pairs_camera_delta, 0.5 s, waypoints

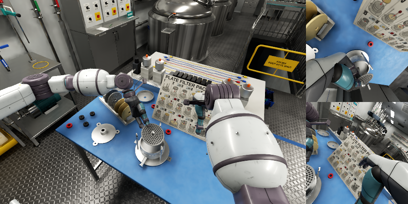R 200 66 703, -1 73 68, 14 -67 72, 119, tips 21 -28 143, 30 144 145, 6 145 146. L -28 115 768, 50 68 -54, 8 -66 -75, 0, tips 22 -49 153, 29 -68 154, 6 -66 154. Base. Camera 773, 2 -73 -68

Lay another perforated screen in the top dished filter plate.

R: position x=+0 y=+0 z=+0 thumb thumb_x=-1 thumb_y=+0 thumb_z=+0 index index_x=+0 index_y=+1 index_z=+0 middle middle_x=+0 middle_y=+0 middle_z=+0 | L: position x=+0 y=+23 z=+17 rotation rx=+18.8 ry=-7.1 rz=+8.4 thumb thumb_x=+0 thumb_y=-17 thumb_z=-6 index index_x=+0 index_y=+10 index_z=-4 middle middle_x=+0 middle_y=+7 middle_z=-4 | base forward=+0 left=+0 turn_left=+0.0
